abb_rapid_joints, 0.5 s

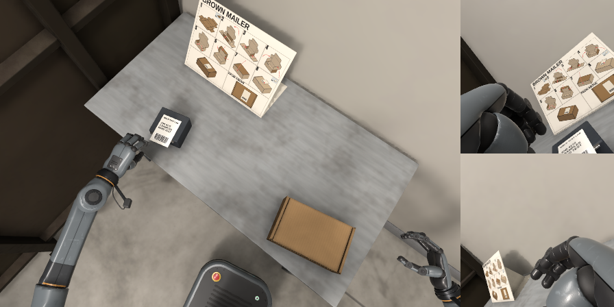R joints -3 56 12 93 138 -59 6, 536 -336 994, 0 99 -10, 100 0 6, 52, tips 17 12 123, 27 81 125, 6 81 125, -16 81 121. L joints -41 55 29 105 -59 15 120, 467 526 969, 62 2 -78, -78 -1 -62, 24, tips 17 -26 124, 25 -67 124, 6 -67 124, -14 -68 121. Torso joints 629. Base. Camera 322 142 1827, 29 12 -95, 43 -90 1
T_ROB_R: MoveAbsJ [-2.7,56.1,11.8,92.9,137.8,-58.8,5.6], vmax, fine, tool0;
T_ROB_R: g_MoveTo 52.5;
T_ROB_R: Set_thumb [16.8,12.0,123.5];
T_ROB_R: Set_index [26.6,80.9,124.8];
T_ROB_R: Set_middle [5.6,81.0,124.7];
T_ROB_R: Set_ring [-15.7,81.4,120.6];
T_ROB_L: MoveAbsJ [-40.9,54.7,28.7,105.2,-58.8,15.1,119.7], vmax, fine, tool0;
T_ROB_L: g_MoveTo 24.3;
T_ROB_L: Set_thumb [17.1,-26.4,123.6];
T_ROB_L: Set_index [25.3,-67.0,124.5];
T_ROB_L: Set_middle [5.6,-67.4,124.2];
T_ROB_L: Set_ring [-14.5,-68.1,121.0];
Set_torso [629.1];
Set_base [0.0,0.0,0.0];

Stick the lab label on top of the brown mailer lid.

T_ROB_R: MoveAbsJ [-2.6,56.2,11.7,92.8,137.8,-58.7,5.6], vmax, fine, tool0;
T_ROB_R: g_MoveTo 52.2;
T_ROB_R: Set_thumb [16.7,12.3,123.5];
T_ROB_R: Set_index [26.8,81.4,124.6];
T_ROB_R: Set_middle [5.6,81.6,124.0];
T_ROB_R: Set_ring [-16.0,81.4,120.6];
T_ROB_L: MoveAbsJ [-33.9,42.3,27.7,103.6,-59.1,18.7,108.3], vmax, fine, tool0;
T_ROB_L: g_MoveTo 24.7;
T_ROB_L: Set_thumb [17.1,-26.1,123.7];
T_ROB_L: Set_index [25.3,-67.2,124.5];
T_ROB_L: Set_middle [5.6,-67.5,124.2];
T_ROB_L: Set_ring [-14.7,-68.0,121.1];
